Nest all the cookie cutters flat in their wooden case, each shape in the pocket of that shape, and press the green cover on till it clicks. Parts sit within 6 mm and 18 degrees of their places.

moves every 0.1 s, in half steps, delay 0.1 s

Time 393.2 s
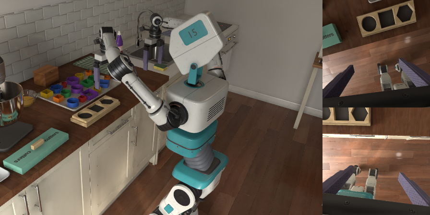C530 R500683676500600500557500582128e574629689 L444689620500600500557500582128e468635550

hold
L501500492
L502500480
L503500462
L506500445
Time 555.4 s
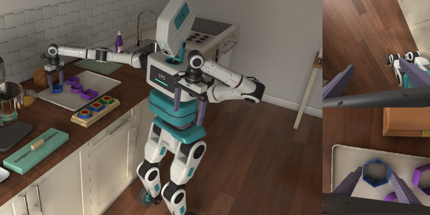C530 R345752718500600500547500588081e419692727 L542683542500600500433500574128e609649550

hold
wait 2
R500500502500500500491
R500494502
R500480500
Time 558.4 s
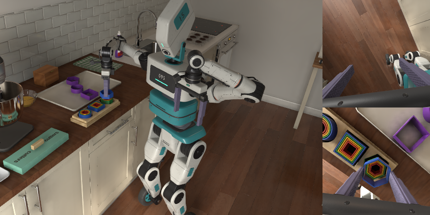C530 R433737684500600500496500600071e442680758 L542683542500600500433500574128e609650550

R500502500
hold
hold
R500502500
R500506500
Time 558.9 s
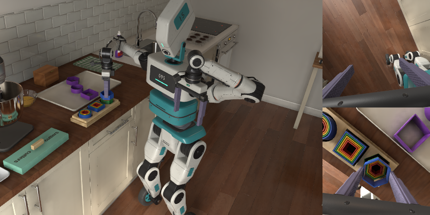C530 R433738684500600500496500600071e442680758 L542683542500600500433500574128e609650550

R500510500
R500510500
R500512500
R500512500
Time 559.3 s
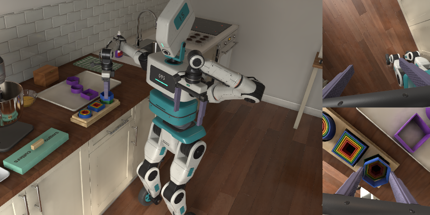C530 R433740684500600500496500600071e442680758 L542683542500600500433500574128e609650550

R500510500
R500510500
R500512500
R500512500
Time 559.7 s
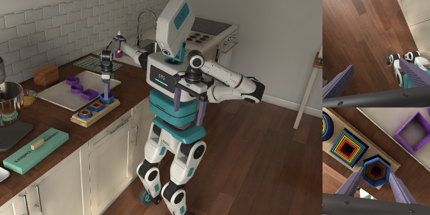C530 R433742684500600500496500600071e442680759 L542683542500600500433500574128e609650550

R500510500
R500510500
R500512500
R500512500
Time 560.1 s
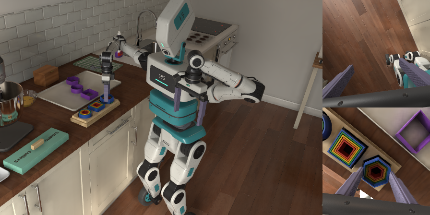C530 R433745684500600500496500600071e442680759 L542683542500600500433500574128e609650550

R500510500
R500510500
R500508500
hold
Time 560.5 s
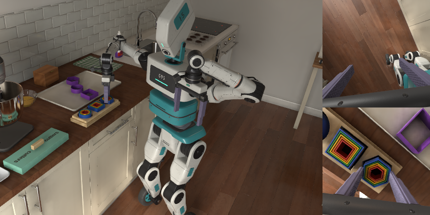C530 R433747684500600500496500600071e442679759 L542683542500600500433500574128e609650550

hold
R500500500500500500519
hold
hold
hold
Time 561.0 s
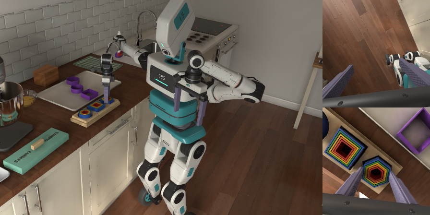C530 R433748684500600500496500600077e442679759 L542683542500600500433500574128e609650550

hold
hold
R500496500
R500484500
R492468505
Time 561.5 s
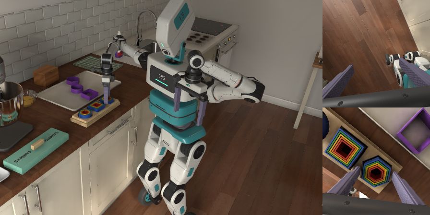C530 R433747684500600500496500600090e442679759 L542683542500600500433500574128e609650550

R477458516500502500500e509502507
R456458532500506500500
R434470547500508500500
R418484559500510500500
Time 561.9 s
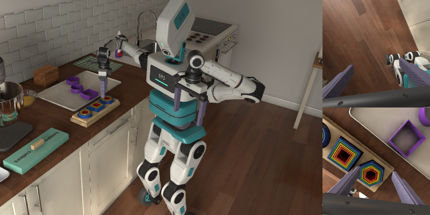C530 R426738689500600500499500600090e445679761 L542683542500600500433500574128e609650550

R413494561500510500500
R413498561502510500500
R413500561502512502500
R413502563502512502500
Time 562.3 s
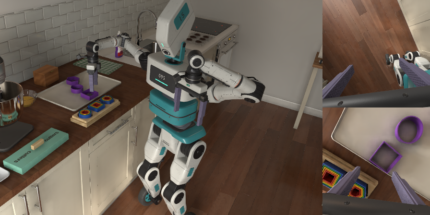C530 R407737702501600500507500600090e450677764 L542683542500600500433500574128e609650550

R413502563502512502500
R413504561502510502500
R412510559500510502500
R422518554500508502500
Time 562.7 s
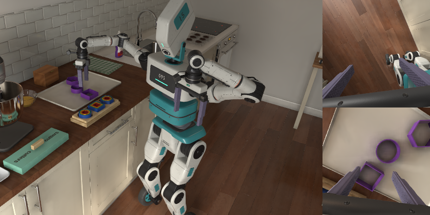C530 R389737716501600500515500599090e448677763 L542683542500600500433500574128e609650550

R441530541502506502500
R462534525502504502500
R481528512
R494516504
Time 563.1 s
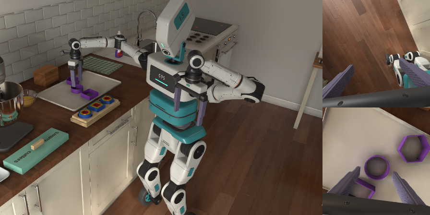C530 R377743724501600500519500598090e443679760 L542683542500600500433500574128e609650550

R498508500
hold
hold
hold
R502508500
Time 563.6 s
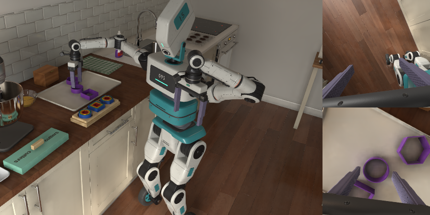C530 R377745724500600500519500598090e443679759 L542683542500600500433500574128e609650550

R502516500
R500526500
R500532500
R500526500
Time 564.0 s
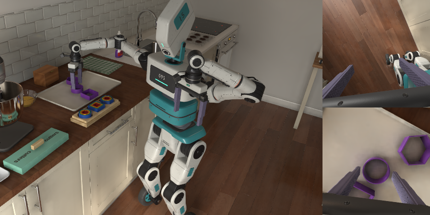C530 R377748724500600500519500598090e443679760 L542683542500600500433500574128e609650550

R500514500
R500506500
R500502500
hold
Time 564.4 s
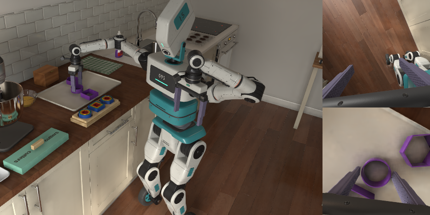C530 R377752724500600500519500598090e443679759 L542683542500600500433500574128e609650550

hold
R500500500500500500484
hold
hold
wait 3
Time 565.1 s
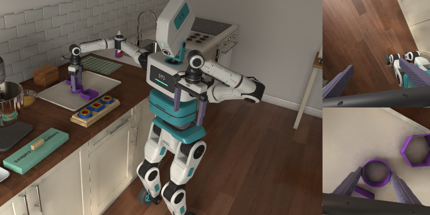C530 R377752724500600500519500598080e443679759 L542683542500600500433500574128e609650550

R500492500
R500478500
R502458498500502500492
R502436494
R510430473500504500500
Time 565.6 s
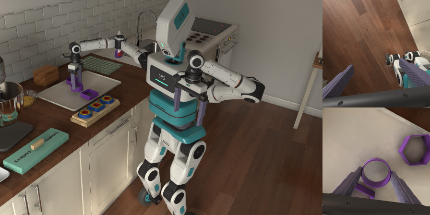C530 R377747724500600500520500598080e443679760 L542683542500600500433500574128e609650550

R523438440500506500500
R531454413500508500500
R536476401500510498500
R538492397500510498500
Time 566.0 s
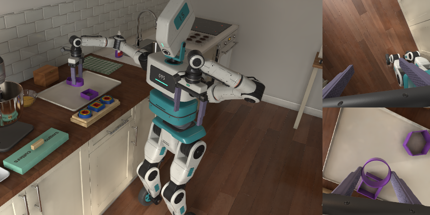C530 R382734712499600500524500597080e441680757 L542683542500600500433500574128e609649550

R540498395500510498500
R540500395498510498500
R540502395498510500500e458520449
R538500395498510500500e457520439
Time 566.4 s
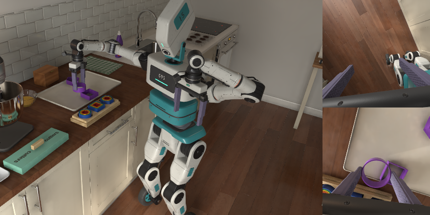C530 R390733689500600500532500595080e432686748 L542683542500600500433500574128e609649550

R538500395500510500500e456520431
R540502397500512498500
R540500395498510498500e464512423
R540500397498510500500e468492420
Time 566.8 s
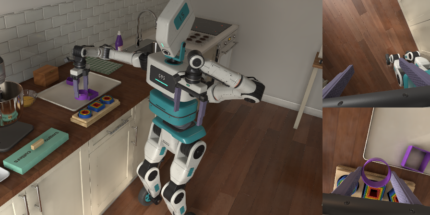C530 R399733666500600501539499592080e422690733 L542683542500600500433500574128e609650550

R538502397498510500500e472480420
R535508409498508500500e481482431
R527516430e488492447
R516522455498502500500e493500466
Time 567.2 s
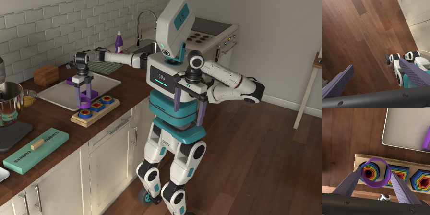C530 R407734645500600501546499589080e416688716 L542683542500600500433500574128e609649550

R508522479
R502512494
hold
hold
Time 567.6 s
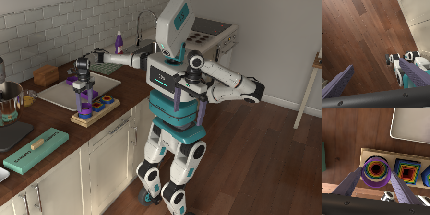C530 R409738638500600500547500588080e415688711 L542683542500600500433500574128e609650550

hold
R500500500
R500504500
R500510500
R500512500
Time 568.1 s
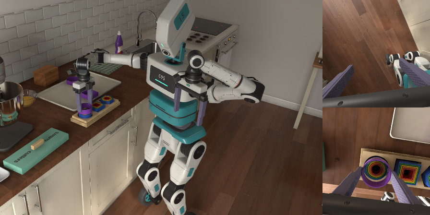C530 R409739638500600500547500588080e415689711 L542683542500600500433500574128e609650550

R500512500
R500512500
R500512500
R500510500
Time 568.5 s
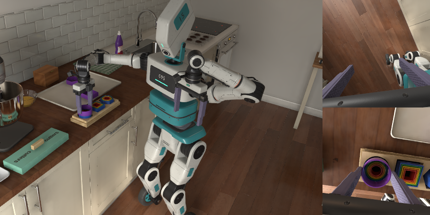C530 R409741638500600500547500588080e415690712 L542683542500600500433500574128e609650550

R500510500
R500512500
R500512500
R500512500
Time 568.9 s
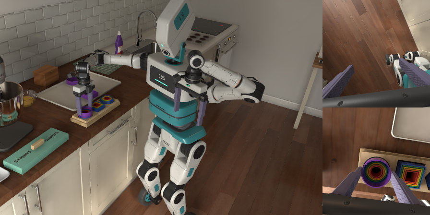C530 R409744638500600500547500588080e415691712 L542683542500600500433500574128e609650550

R500512500
R500510500
R500510500
R500510500
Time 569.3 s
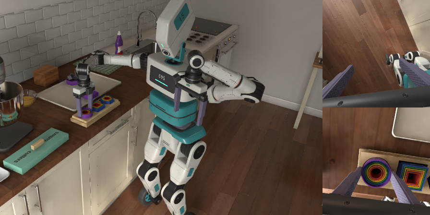C530 R409746638500600500547500588080e415691712 L542683542500600500433500574128e609650550

R500510500
hold
hold
R500500500500500500510
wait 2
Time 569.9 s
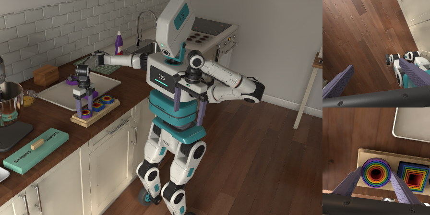C530 R409748638500600500547500588080e416692712 L542683542500600500433500574128e609650550

hold
hold
hold
hold
R500490500
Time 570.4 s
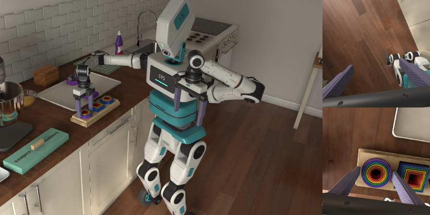C530 R409748638500600500547500589090e416692712 L542683542500600500433500574128e609650550

R500474502
R499462518
R495456541500502500500
R491462569500504500500
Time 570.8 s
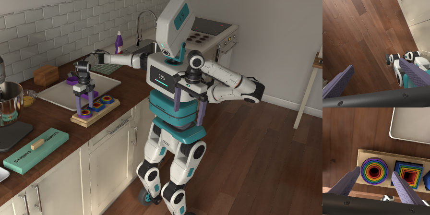C530 R409742641500600500547500588090e416691713 L542683542500600500433500574128e609650550

R489476593
R488490605502504500500
R486498607502504498500
R486500607502504498500
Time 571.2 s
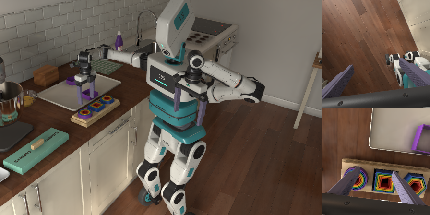C530 R406737661499600500549500587090e421688730 L542683542500600500433500574128e609650550

R488500607500504500500
R488500607500504500500
R488500607502504500500
R486504605502504500500
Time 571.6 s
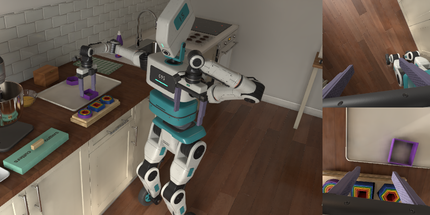C530 R404737685500600499552501586090e433685750 L542683542500600500433500574128e609650550

R488512603502504500500
R490522583
R493532559500502500500
R495530533
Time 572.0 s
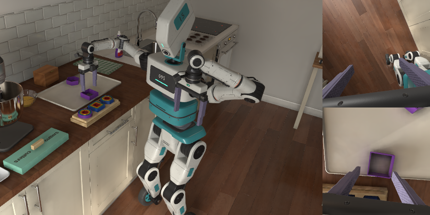C530 R402741705500600500554500584090e447680763 L542683542500600500433500574128e609650550

R499522512
R500512502
hold
hold
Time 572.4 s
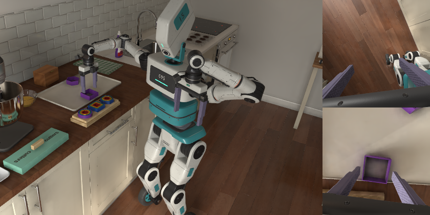C530 R401745708500600500554500584090e451679765 L542683542500600500433500574128e609650550

R500508500
R500518500
R500528500
R500532500e498508500
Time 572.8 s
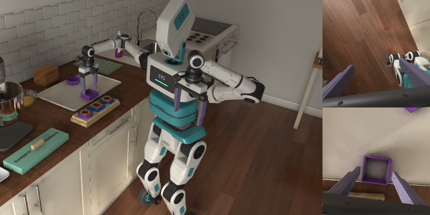C530 R401747708500600500554500584090e451679765 L542683542500600500433500574128e609650550

R500526500
R498514500500500500500
R500506500
hold
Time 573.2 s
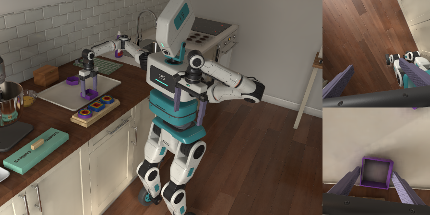C530 R401752708500600500554500584090e450680765 L542683542500600500433500574128e609650550

hold
hold
R500500500500500500484
hold
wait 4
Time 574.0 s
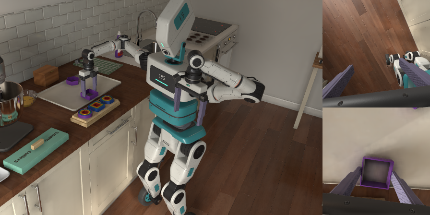C530 R401752708500600500554500584080e450680764 L542683542500600500433500574128e609650550

R500492500
R500480500
R502460498500500500490
R504440496
